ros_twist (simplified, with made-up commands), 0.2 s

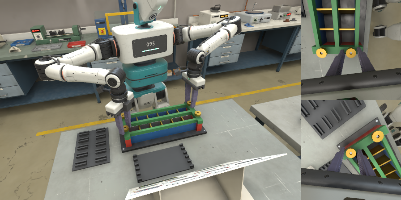R 429 -265 921, 0 0 -100, -60 80 -1, 41. L 404 106 922, 0 0 -100, -100 3 0, 41. Base. Camera 976 -356 1464, -75 31 -59, 41 91 -4

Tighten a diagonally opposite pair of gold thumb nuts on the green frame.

right_twist: {linear: {x: -0.001, y: 0.002, z: 0.001}, angular: {x: 0.00, y: 0.00, z: 0.02}}
right_gripper: {position: 0.001}
left_twist: {linear: {x: 0.000, y: 0.000, z: 0.000}, angular: {x: 0.00, y: 0.00, z: 0.03}}
left_gripper: {position: 0.001}
cmd_vel: {linear: {x: 0.000, y: 0.000}, angular: {z: 0.00}}
